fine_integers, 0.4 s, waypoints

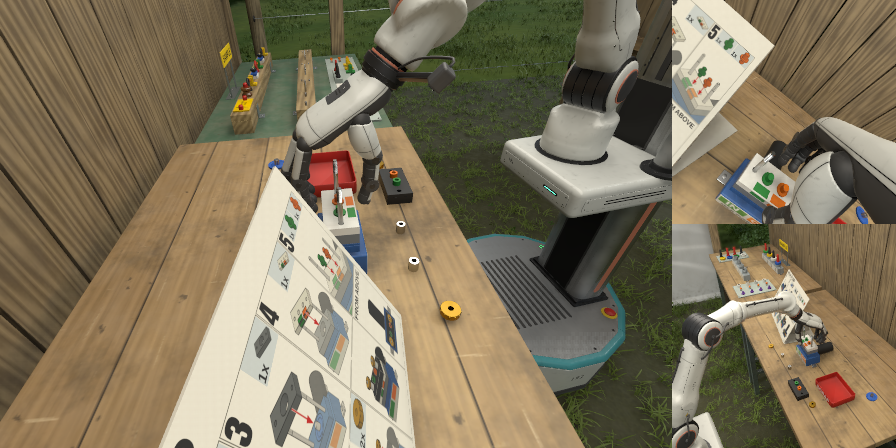R 747 235 122, -1 0 -100, 100 -9 -1, 67, tips 21 22 177, 30 111 178, 5 110 178, -18 111 172, -39 116 155. Camera 826 693 439, -12 -77 -63, -98 20 -6
74660,23513,12154,-23084,-21152,154,6707,2112,2212,17663,2999,11056,17834,540,11043,17787,-1819,11123,17245,-3926,11593,15544

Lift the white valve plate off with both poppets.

74638,23408,11148,-23106,-21157,84,5287,2113,2825,17664,2997,10128,17835,542,10237,17786,-1819,10356,17246,-3927,11170,15543
